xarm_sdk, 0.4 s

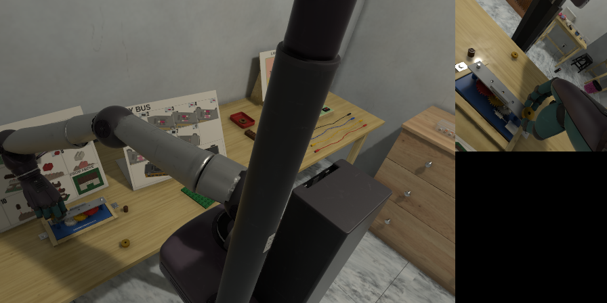R 536 277 835, -1 0 -100, -98 -21 1, 20, tips 15 29 124, 23 63 125, 6 64 125, -10 41 65, -21 39 59. Base. Camera -192 380 1621, 53 -59 -61, -66 -74 14
arm.set_servo_cartesian([536.1, 277.1, 835.4, 179.4, 0.4, -78.0])
arm.set_gripper_position(175)
arm.move_thumb(14.9, 28.7, 124.0)
arm.move_index(23.1, 63.2, 124.6)
arm.move_middle(6.1, 63.8, 124.8)
arm.move_ring(-9.6, 40.7, 64.6)
arm.move_little(-21.4, 39.1, 58.9)
base.move(0.0, 0.0, 0.0)

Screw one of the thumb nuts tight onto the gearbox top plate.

arm.set_servo_cartesian([534.7, 277.2, 836.1, 179.4, 0.2, -113.5])
arm.set_gripper_position(28)
arm.move_thumb(15.9, 41.1, 121.0)
arm.move_index(22.9, 57.8, 123.5)
arm.move_middle(6.0, 57.8, 122.4)
arm.move_ring(-9.6, 40.7, 60.5)
arm.move_little(-20.5, 39.7, 55.0)
base.move(0.0, 0.1, 0.0)
